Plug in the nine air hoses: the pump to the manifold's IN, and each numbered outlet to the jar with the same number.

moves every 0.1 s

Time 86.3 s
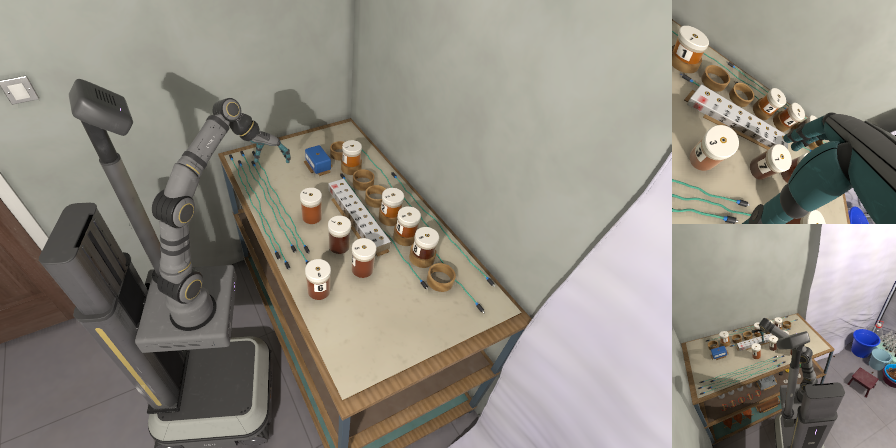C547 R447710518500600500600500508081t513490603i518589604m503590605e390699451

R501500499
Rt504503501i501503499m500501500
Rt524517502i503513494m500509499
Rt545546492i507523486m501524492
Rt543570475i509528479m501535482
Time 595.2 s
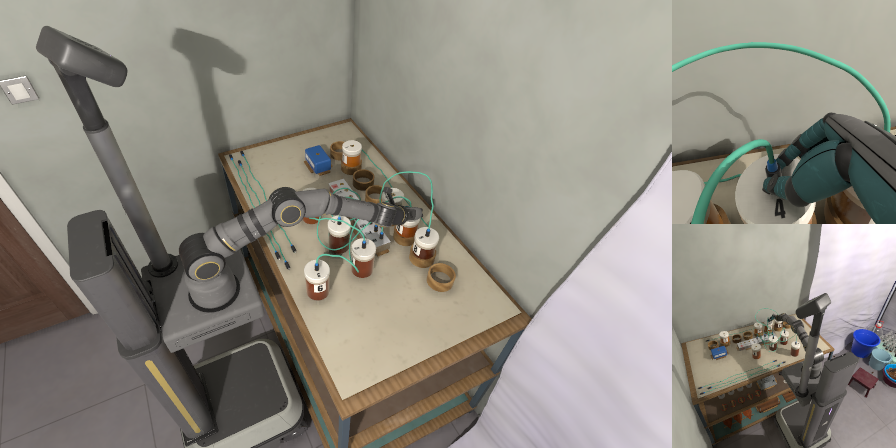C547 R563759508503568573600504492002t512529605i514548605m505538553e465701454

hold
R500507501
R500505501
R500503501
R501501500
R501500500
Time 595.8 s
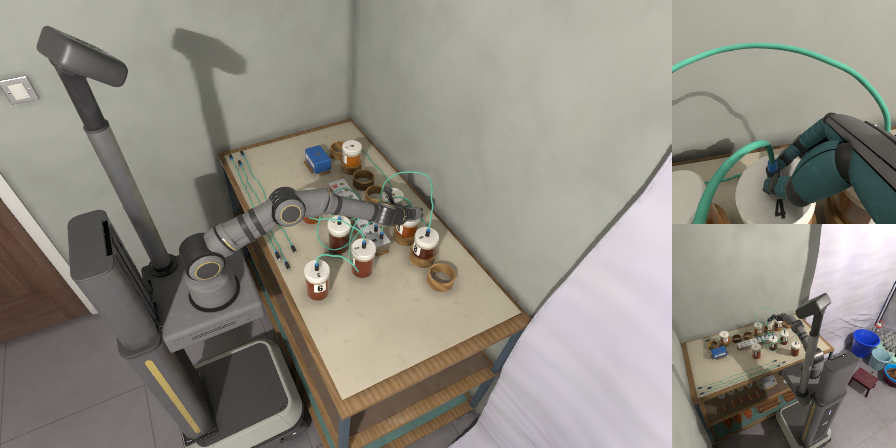C547 R563759508503569573600504492002t511529604i514548605m505538553e465701454

R501500500
R500500500
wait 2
Rt506531485i505472484
Rt505524490i504478489
R500501500t501508498i501492498
Rt500499500i500501500
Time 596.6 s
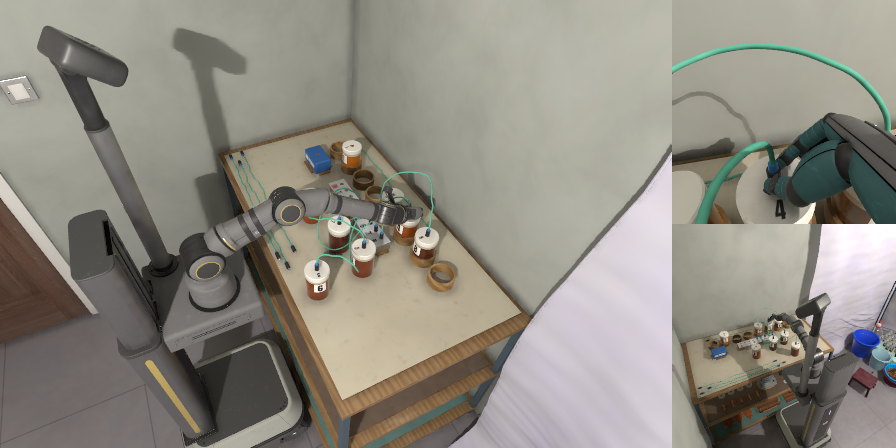C547 R563759508503569572600505492003t511528605i514548605m505538553e465700454

Rt500499500i500501500
R500501499t500498500i500501500
R500498496t500498500i500502500
R500494492t500495499i499505499m500500501
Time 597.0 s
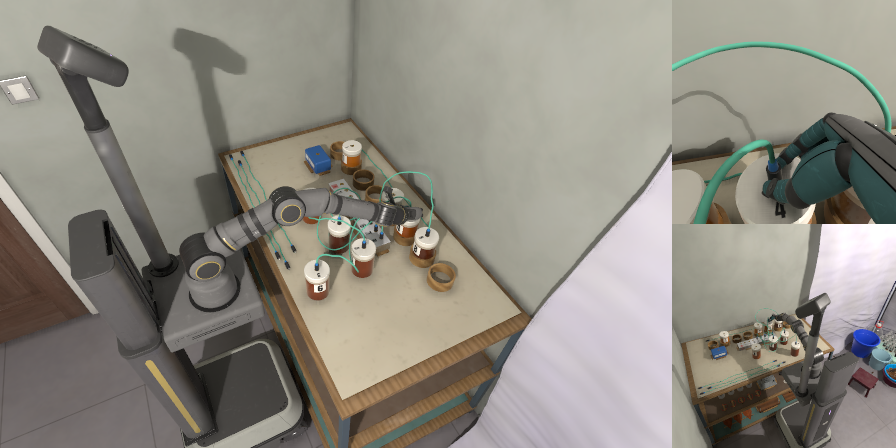C547 R563759508503569572600505492006t511526605i514551606m505538553e465700454

R499487487501500500500t501493500i499509499m500501503
R499480482t501495500i499507500m500500504
R496470478t502498500i500504500m500499507
R494460476
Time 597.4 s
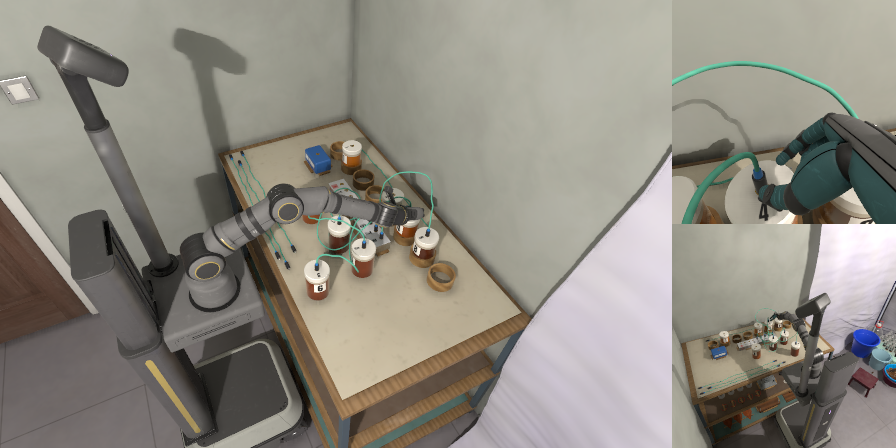C547 R563754503503568573600505492016t512520605i513559605m505538557e464695451

R490450480m500498504e481465496
R487446485m500499503
R487450491m500500502
R489459493
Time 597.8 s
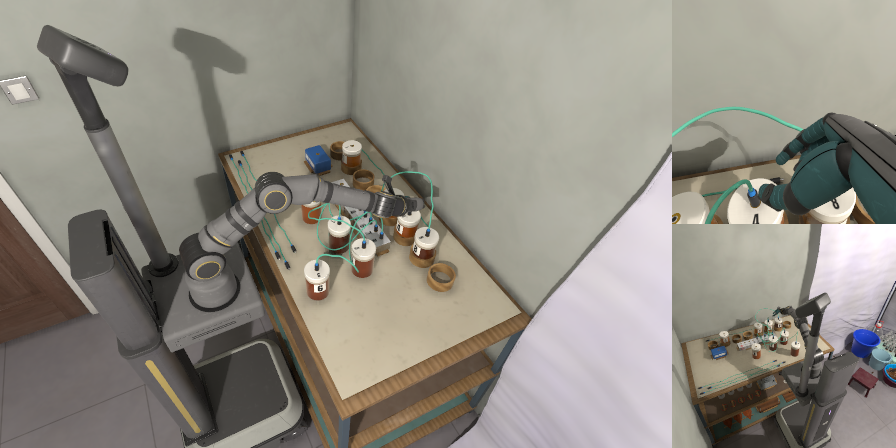C547 R559736497503568573600504492014t513521604i513558605m506536562e457683450

R493475495
R497488498
hold
hold
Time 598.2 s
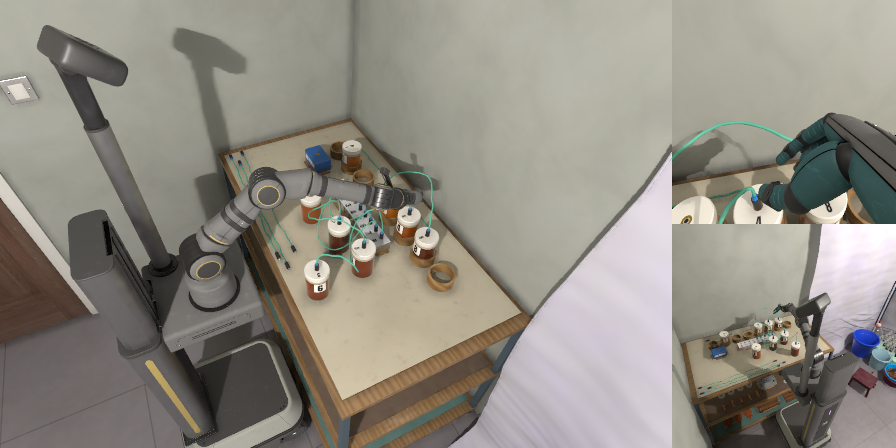C547 R557730496503568573600505492014t513521604i513558605m506537562e455680449

hold
hold
Re501499494
Re503497487
Re504496482
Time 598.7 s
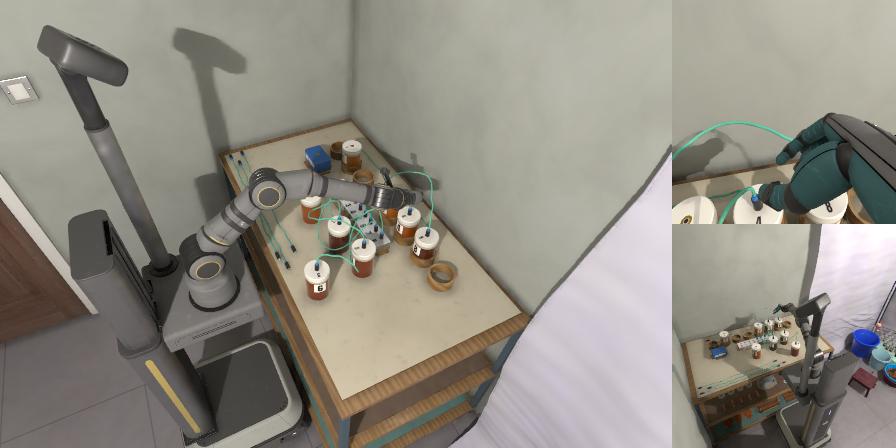C547 R557730496503568573600505492014t513521604i513558605m506537562e455679448

Re505497481
Re505498481
R500498500e504499483
R497489502498500499500e498495490
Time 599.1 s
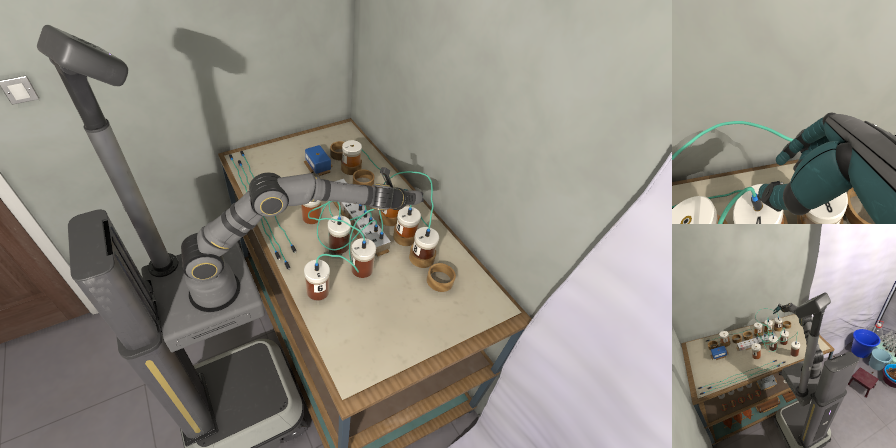C547 R557730496503568573600505492014t513521604i513558605m506537562e457678441

R492477505496499497500
R484464510492498494500
R476457515489496492500
R470460518486496489500
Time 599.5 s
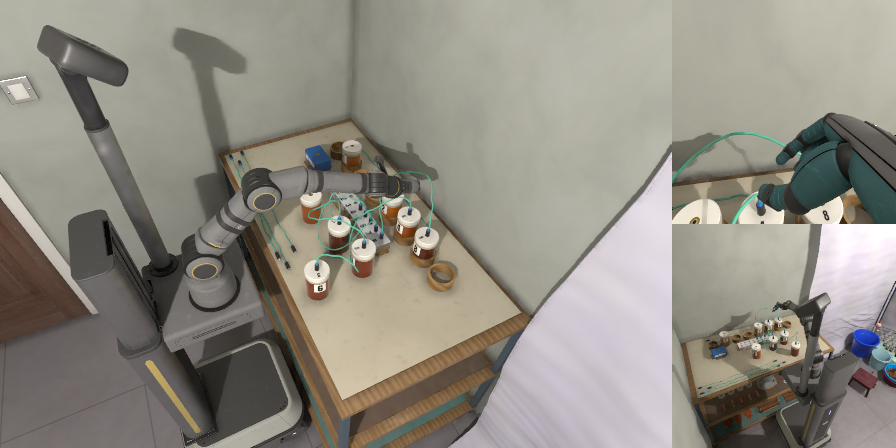C547 R553720499506574568600498494014t513521604i513558605m506537562e451673442

R466468519485496488500
R464478518484496487500
R463484516483497487500
R463489514482497486500
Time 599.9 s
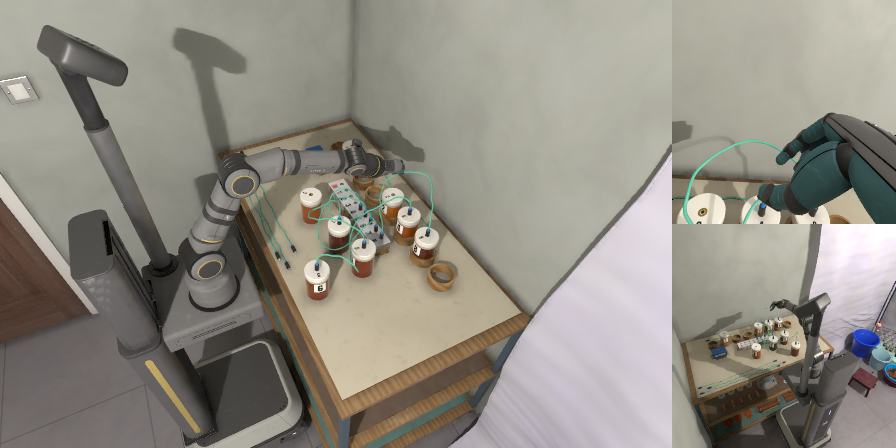C547 R541711505515583553598482500014t513521604i513558605m506537562e438665446

R463491512482498487500
R463493511482499487500
R464494510482500488500
R466496512482500488500
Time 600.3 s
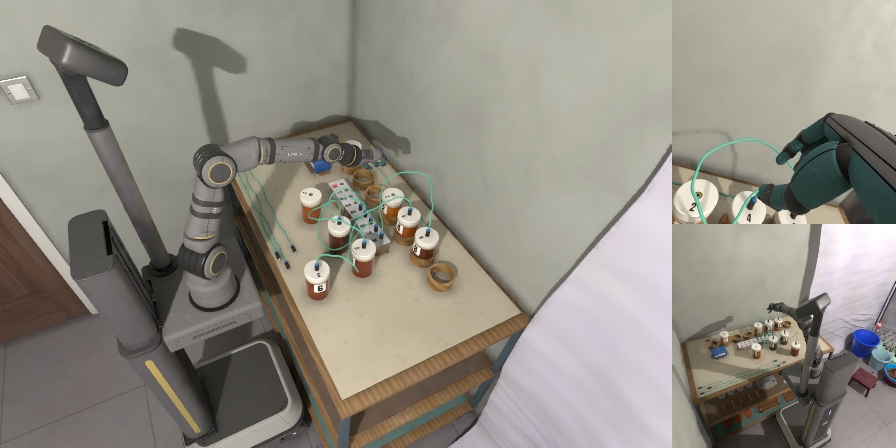C547 R528709508528589535594467507014t513521604i513558605m506537562e424662450

R468497514481500489500
R468498516480501491500
R467498516479502492500
R463500514479502494500
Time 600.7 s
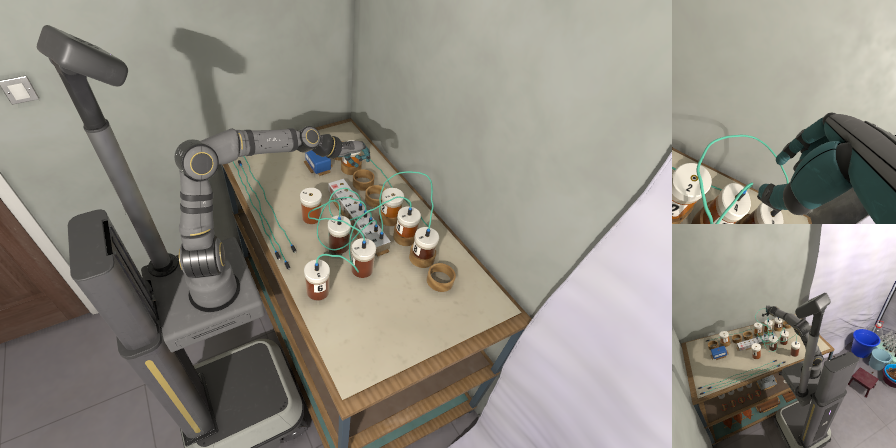C547 R517708513539591514590459515014t513521604i513558605m506537562e411663457

R459502511478502496500
R454508505478502498500
R451515500478502500500
R450524493479501502500e470505499
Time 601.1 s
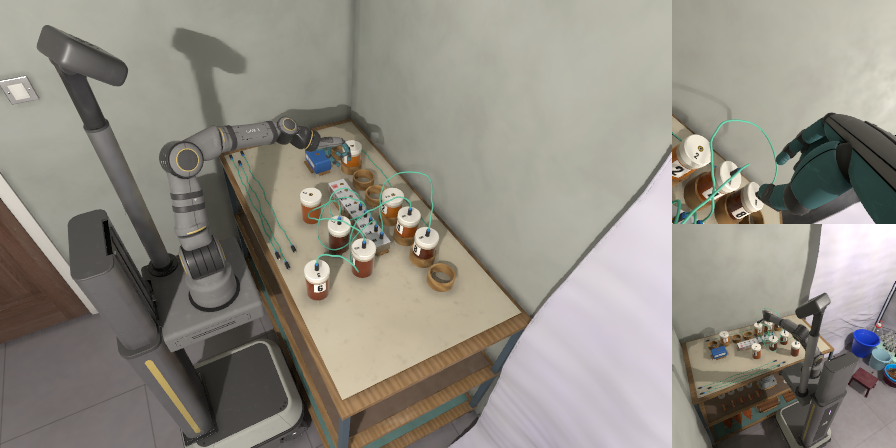C547 R502710515543590490589460524014t513521604i513558605m506537562e401665459

R450532489480501503500e472505498
R453538485480500504500
R455542483481500504500
R457543480481499505500
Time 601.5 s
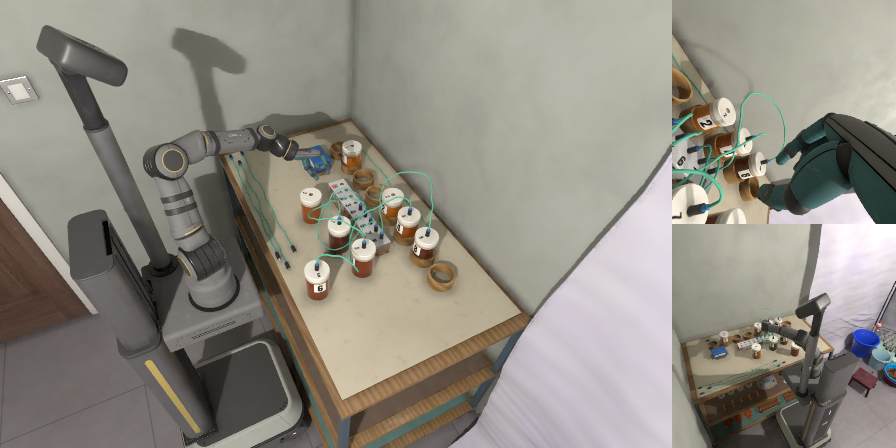C547 R485722510540586469590470532014t513521604i513558605m506537562e391666458

R458544479482499505500e486502495
R460545478482499506500e493500495
R463547479483499505500e500499498
R468550482485499505500e498505507
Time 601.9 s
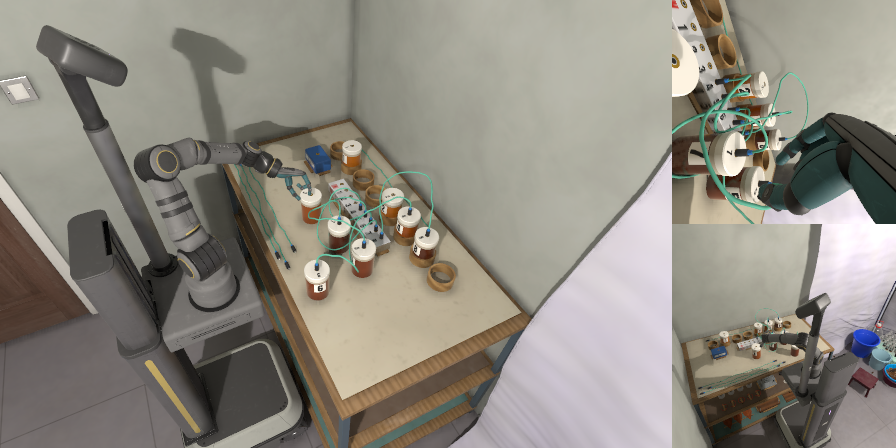C547 R471737502537580452590482539014t513521604i513558605m506537562e387667457

R475554485488498504500e496511516
R482559489491499503500e491520526
R488562491494499502500
R491563493495499502500
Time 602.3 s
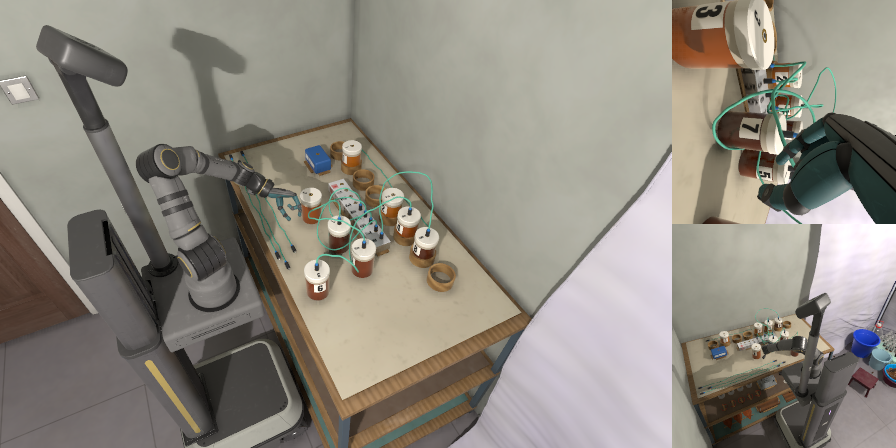C547 R463757497535574443590490542014t513521604i513558605m506537562e385673464

R493562494496499502500
R495556495
R496548496498500502500
R497536497
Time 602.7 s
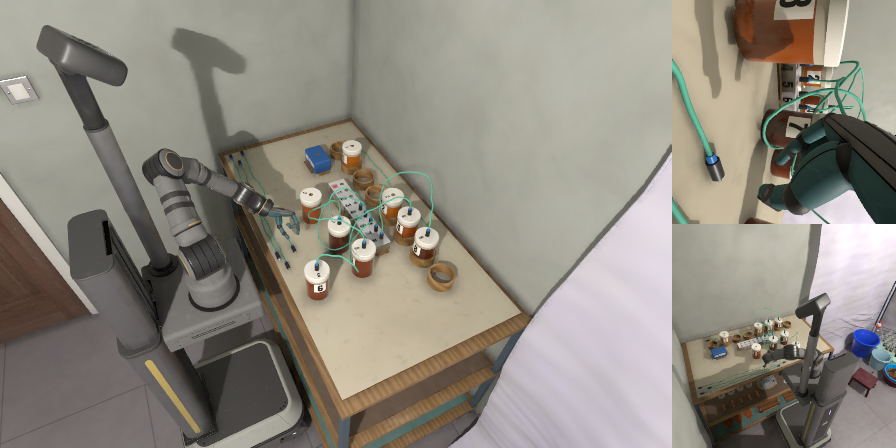C547 R460777496535572440590493543014t513521604i513558605m506537562e381686475

R498526497
R499515499
R500507499500499500500
hold
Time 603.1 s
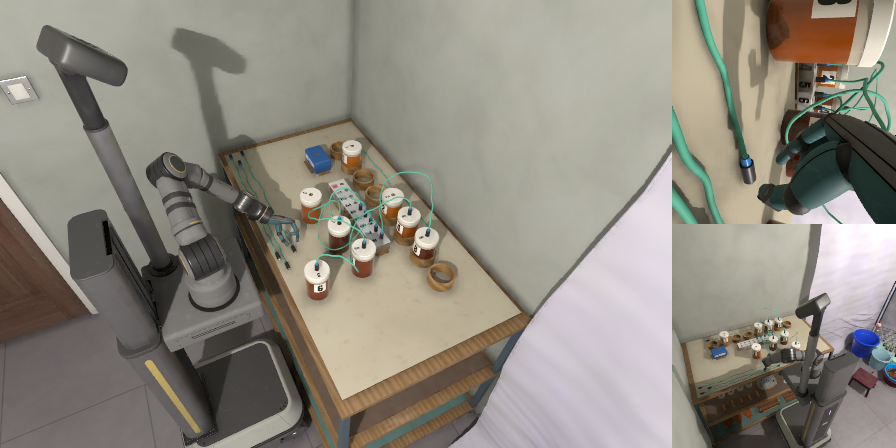C547 R460784495534572439590494543014t513521604i513558605m506537562e381691478

hold
hold
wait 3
R502499500
hold
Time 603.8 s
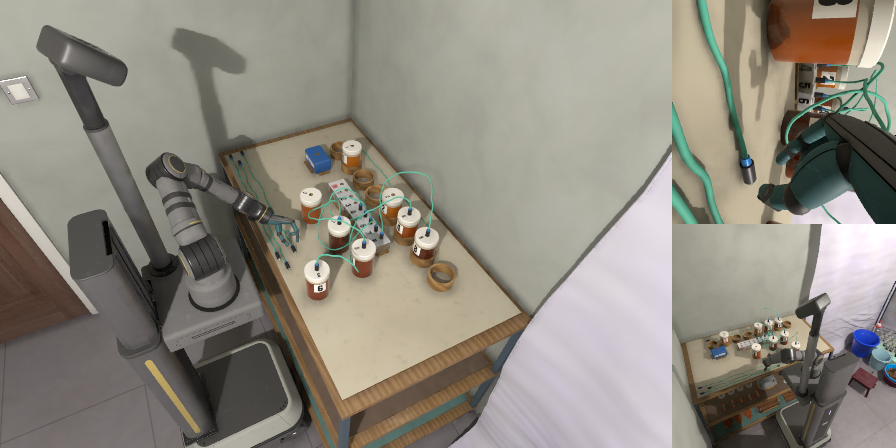C547 R460784495535572439590494544014t513521604i513558605m506537562e381691478

hold
hold
R501508498500501500500
R501516498500503500500
R501519498
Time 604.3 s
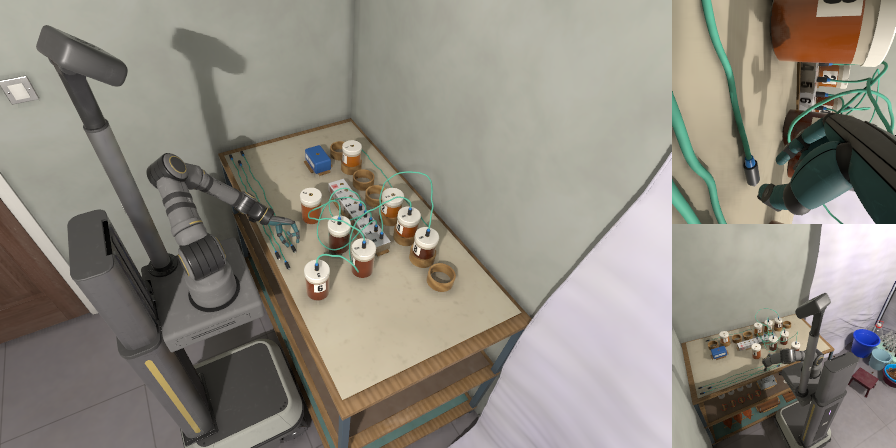C547 R460786495534571439590494543014t513521604i513558605m506537562e381692479

R500516499
R500511499
R501508499
R501505500
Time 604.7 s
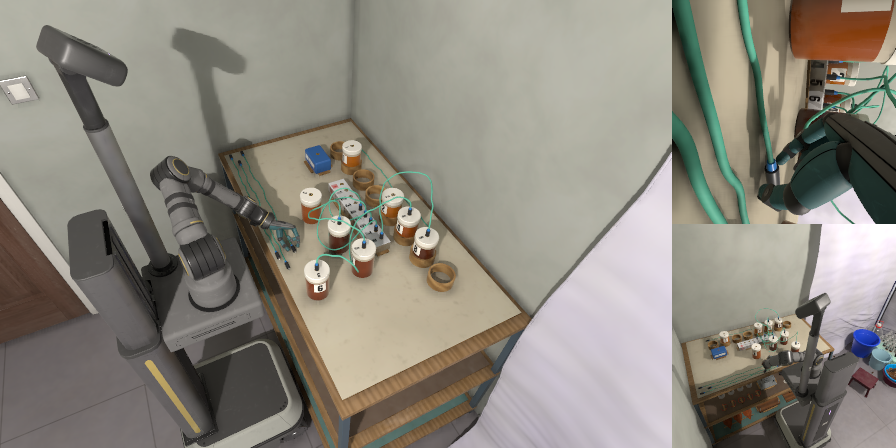C547 R460791495533571438591494542014t513521604i513558605m506537562e381696481

hold
hold
Rt502502500i500498500
Rt502504500i500496500
hold
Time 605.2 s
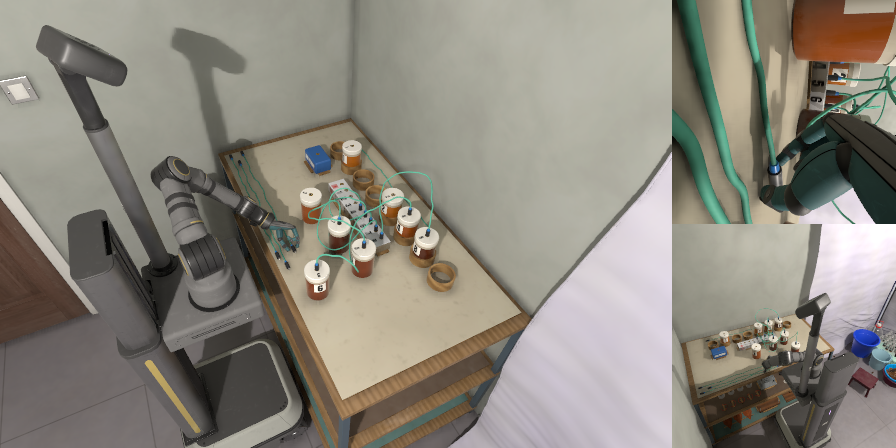C547 R460791495533572438591494541013t511521604i513556605m506537562e381696482

Rt502505500i500496500
Rt502505500i500496500
Rt502505500i500496500
Rt502505500i500496500
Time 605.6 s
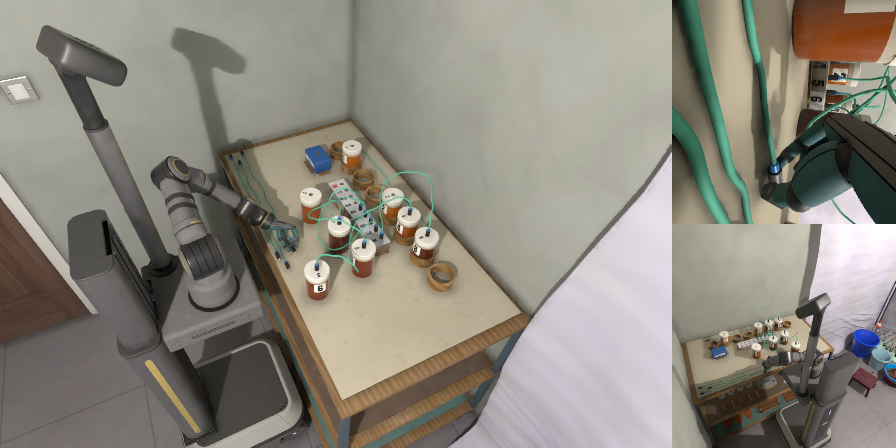C547 R460791495533572438591494541008t510524605i513552605m506537562e381697482

Rt502506500i500495500
Rt502506500i500495500
Rt503506500i501494500
R501501499t503506498i501495498
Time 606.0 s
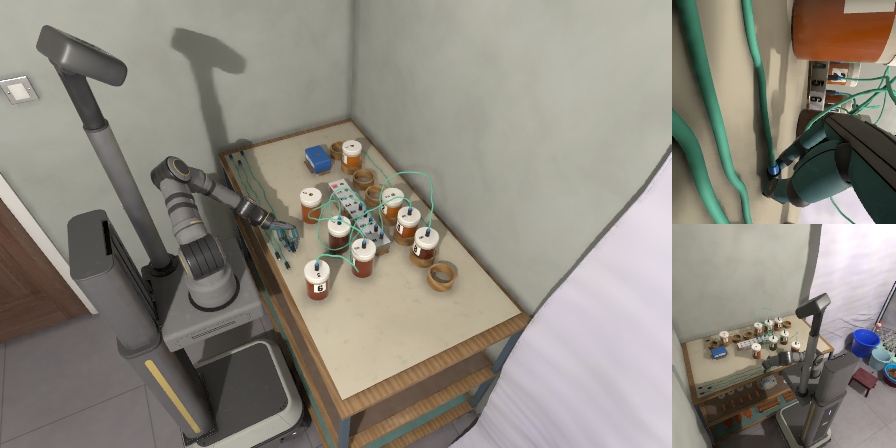C547 R460791495533572438591494542004t510526605i513550606m506537562e381697482

Rt504515495i503486494m500500498
Rt504524490i504477489m500500497
Rt504525489i505474487
Rm500500497
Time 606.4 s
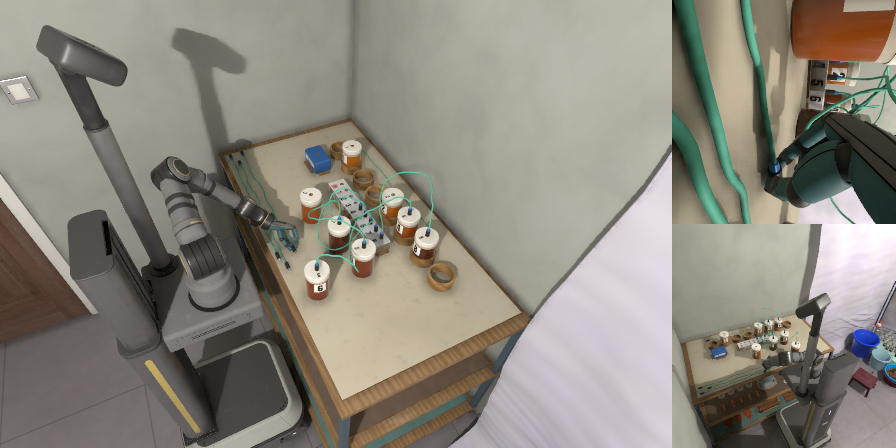C547 R460791495533571438591493541001t511530604i514550606m506537560e381697482

Rm500500497
Rt505523490
Rm500500497
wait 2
Rm500500498
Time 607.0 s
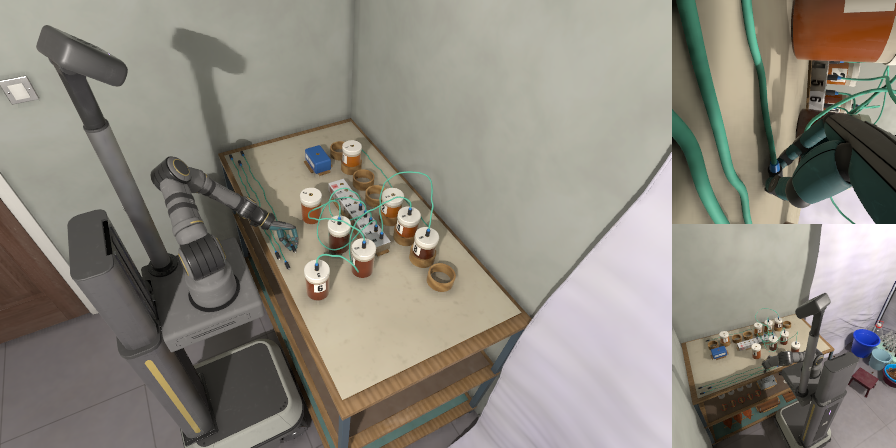C547 R460791495533572439591493542001t511530604i513550605m506537555e381697482

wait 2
R500496499m500501498
R500490499
R501476499t504520492i504477489
R501464499t504513496i503484494
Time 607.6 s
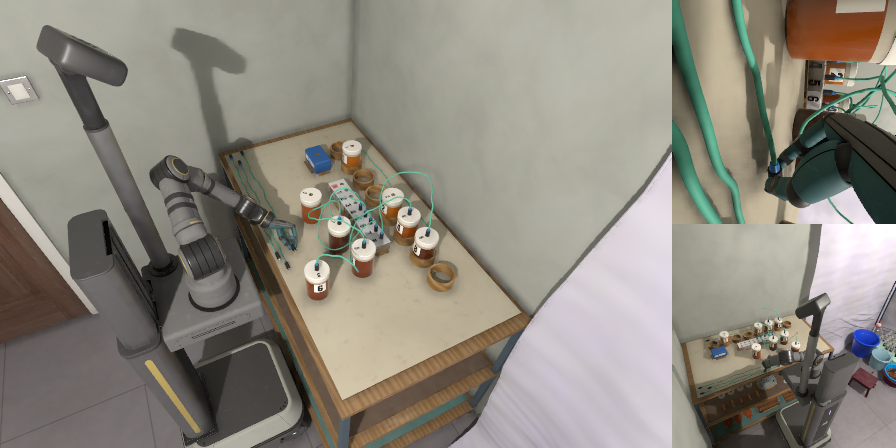C547 R460788495533572439591494542002t511529604i514549605m506538553e381694480

R501449499t503509497i502487495
R501440499t503512496i501484494
R501434500t503516494i501482492
R501433499t503519493i503480491
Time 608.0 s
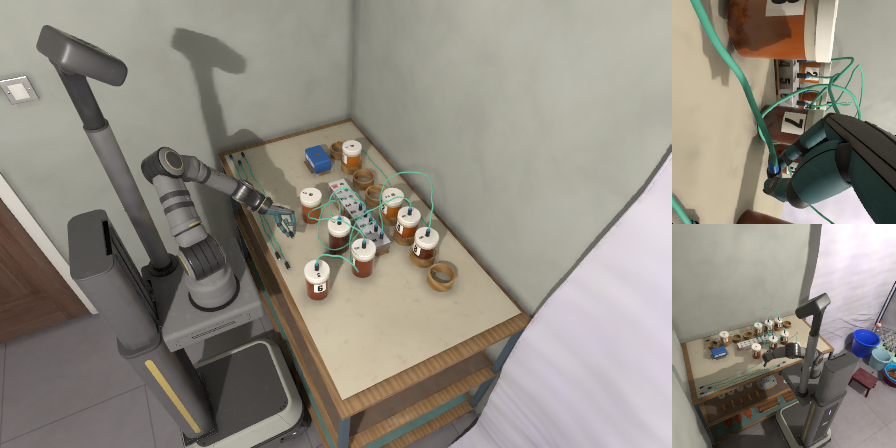C547 R460769495533572439591494542003t511528604i513549605m506538552e383679471

R501432500501501500500t504521492i504478490
R502433500502503500500t504524490i504476488
R503438501506507500500t505525489i504476487
R504446503510511500500
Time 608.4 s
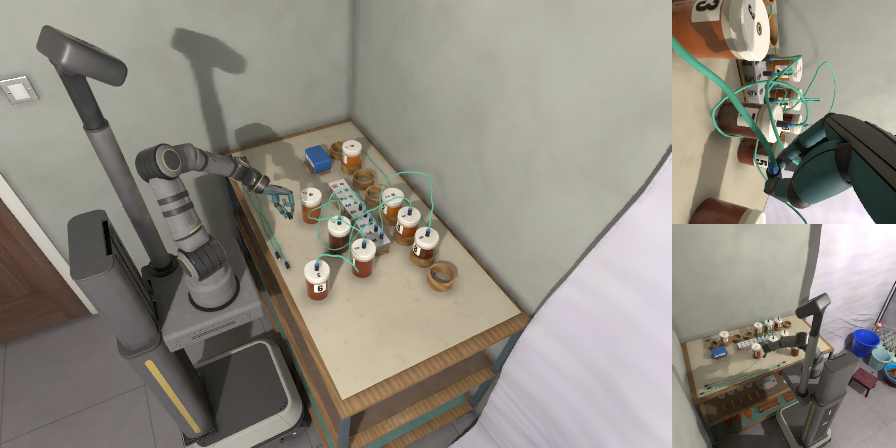C547 R460746495531574441592493539002t510528604i514548605m506538552e389666456

R504461505513514500500
R505474506515516499500
R506484507515517498500
R508489508516517497500t505518493i503483492
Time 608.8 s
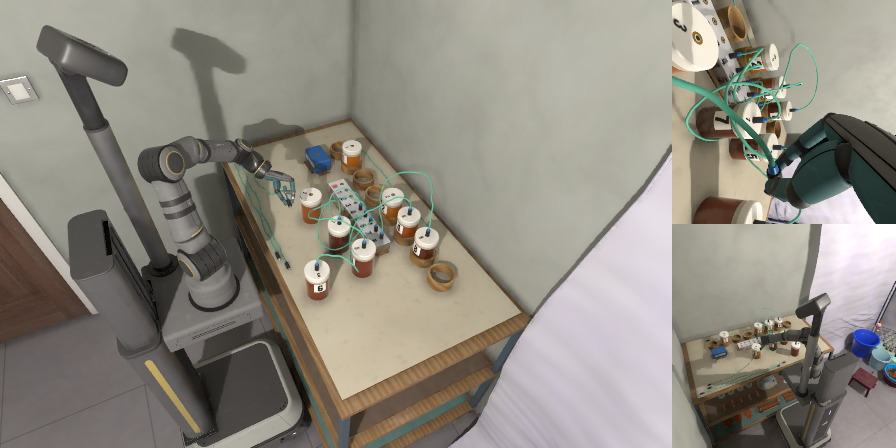C547 R461736497521583449597487520002t510528604i514548605m506538552e393662451

R509491508516516496500t505512497i502489496
R511492508516516495500
R512491508516515494500
R514492508516515494500
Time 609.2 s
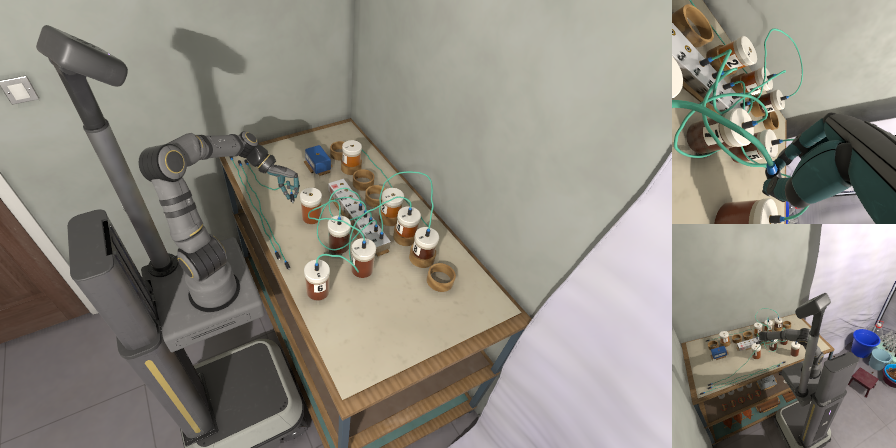C547 R464733501518591462598480498003t511527605i514548605m506538552e392664454

R515492507516515493500
R517492507515515492500
R518493506515515491500
R519494506514515490500
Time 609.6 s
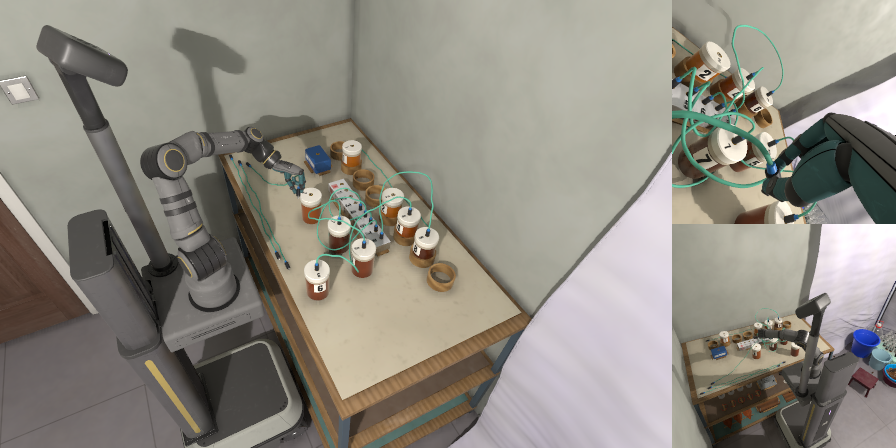C547 R469731504520595476594474477004t512527605i514548605m506538552e391666458

R520498505515514489500
R519501507515513489500t502514495i501488495
R514502513517510491500t503517494i502485494
R507501519519508493500t503519493i503483493
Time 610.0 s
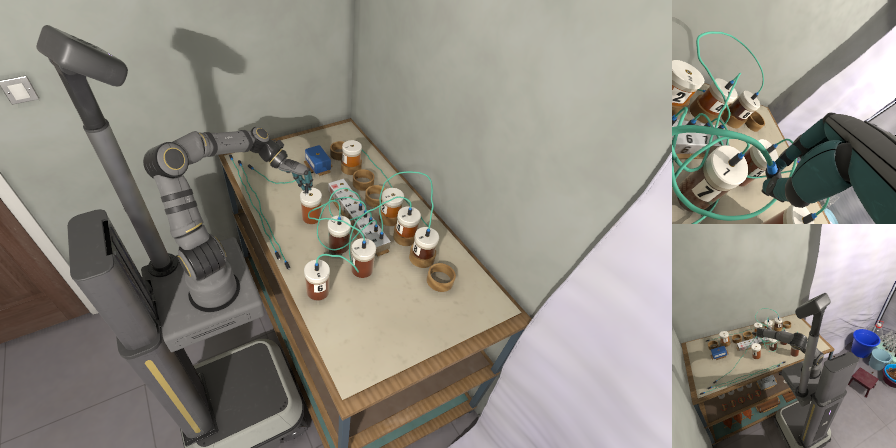C547 R476730507529595490585469457003t512527605i513548605m506538552e390670464

R501504524522505495500t504522491i504481491
R499509526523503496500t503514495i502487495
R498514526523503496500t503512496i500489496
R498518526522503496500
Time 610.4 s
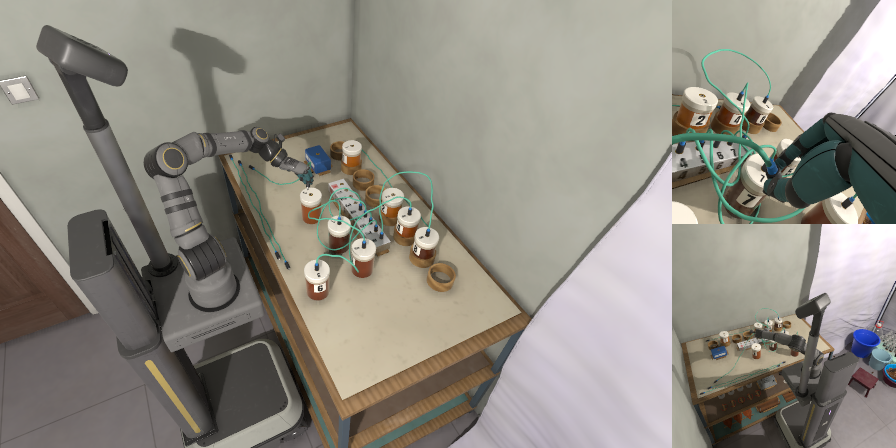C547 R476733517535593513580477445003t511527604i514548605m506538552e388673466

R498520525522504496500
R499521524522504495500
R500521522522504494500
R501521520522504494500
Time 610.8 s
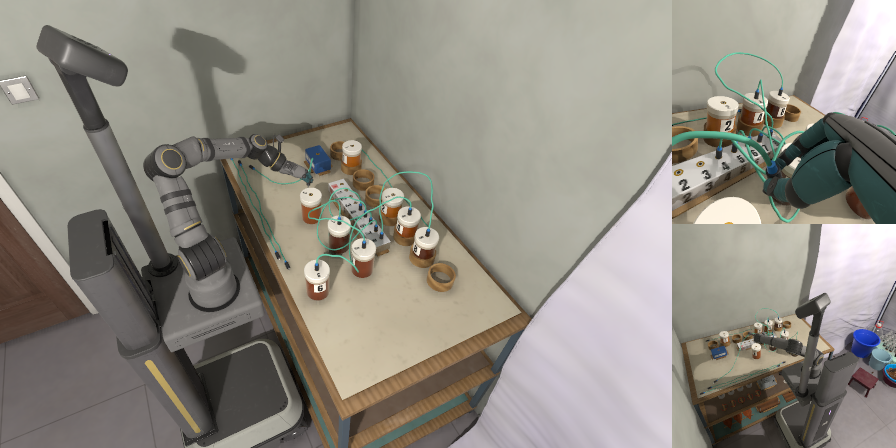C547 R475740526541584534576488436003t511528604i514549605m506538552e385678471

R501519517519504494500t504514496i502487495
R501517513516504495500t503512497i501488496
R501514509512504496500
R501510506509503497500t503512496
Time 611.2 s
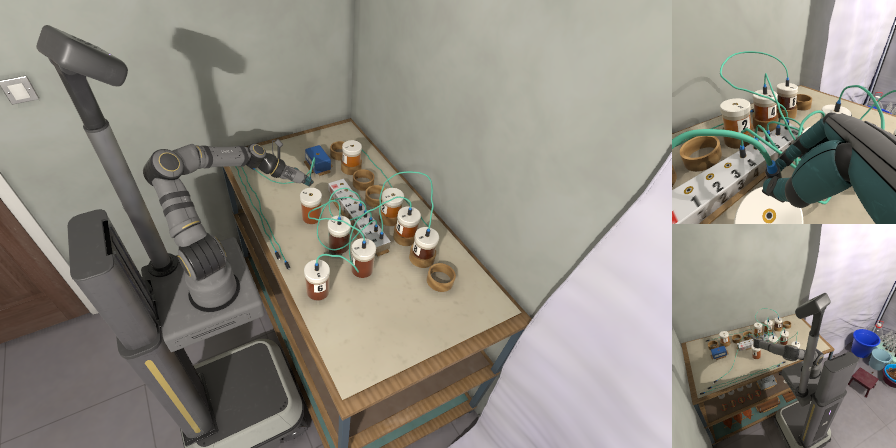C547 R475746532549573548573497431003t511527605i513549606m506538552e381686475

R501506503
hold
R501500500
hold
